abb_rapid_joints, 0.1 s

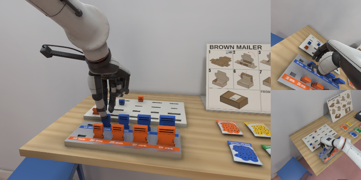R joints 28 -2 123 27 29 -57, 557 -182 79, 5 -1 -100, 99 -10 5, 21, tips 22 45 176, 34 88 177, 10 88 177, -15 59 84, -32 58 75. Torso joints 345. Base. Camera 3 -318 318, 95 7 -30, 7 -100 -1
MoveAbsJ [28.3,-2.4,123.4,27.2,29.4,-57.1], vmax, fine, tool0;
g_MoveTo 21.4;
Set_thumb [21.7,45.1,176.2];
Set_index [33.7,87.8,177.4];
Set_middle [9.6,87.8,177.5];
Set_ring [-14.6,59.0,83.7];
Set_little [-31.6,58.0,74.5];
Set_torso [345.3];
Set_base [0.0,0.0,0.0];

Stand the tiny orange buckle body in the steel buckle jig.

MoveAbsJ [26.5,-2.7,120.3,21.0,31.8,-50.5], vmax, fine, tool0;
g_MoveTo 23.2;
Set_thumb [21.8,44.4,176.2];
Set_index [33.8,88.4,177.5];
Set_middle [9.7,88.6,177.7];
Set_ring [-14.6,57.4,91.2];
Set_little [-30.5,56.3,81.0];
